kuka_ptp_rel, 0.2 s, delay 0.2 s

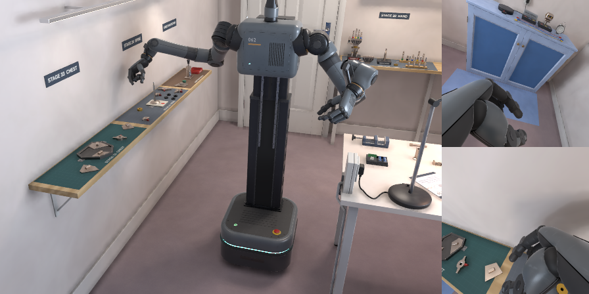R joints -49 21 74 105 81 -73 33, 67 -698 206, 62 34 -71, 18 -94 -29, 18, tips 16 22 124, 26 70 125, 6 44 75, -13 41 66. L joints 2 38 18 125 69 -85 63, 518 284 306, 3 -82 -57, -90 -27 34, 8, tips 16 -29 123, 25 -63 125, 6 -44 75, -13 -40 67. Torso joints 754. Base. Camera 1967 292 887, -86 -24 -46, -27 96 1

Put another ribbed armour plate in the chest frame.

R: PTP_REL {A1 0.01, A2 0.02, A3 -0.05, A4 0.05, A5 -0.07, A6 0.02, A7 0.08}
R: GRIP(19.0)
L: PTP_REL {A1 0.08, A2 0.01, A3 -0.08, A4 -0.12, A5 -0.03, A6 0.02, A7 -0.01}
SET_base({forward -62.9, left 0.0, turn_left 0.00})
